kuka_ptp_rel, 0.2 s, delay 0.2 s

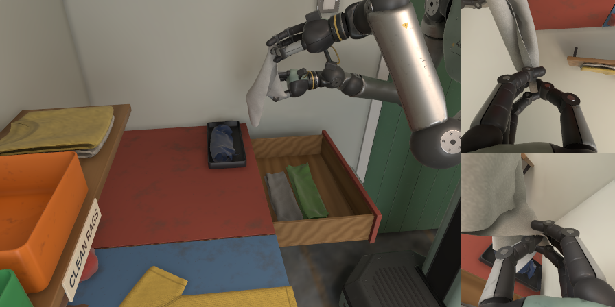R joints -8 15 -6 124 7 -32 50, 624 -249 1082, 99 1 -11, 10 -64 77, 0, tips 0 -2 141, 23 -2 142, 0 12 148, -23 -2 143. L joints 59 10 -32 112 -84 -62 26, 631 -53 1263, 79 -45 -41, 45 89 -11, 0, tips 0 0 140, 23 2 142, 0 -15 149, -23 2 143. Torso joints 815. Base. Camera 814 790 1511, -6 -84 -54, -100 9 -3

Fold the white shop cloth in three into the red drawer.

R: PTP_REL {A1 0.15, A2 1.68, A3 0.78, A4 1.53, A5 -1.28, A6 -3.62, A7 -0.34}
L: PTP_REL {A1 0.45, A2 1.85, A3 -2.12, A4 1.18, A5 1.02, A6 0.54, A7 7.31}
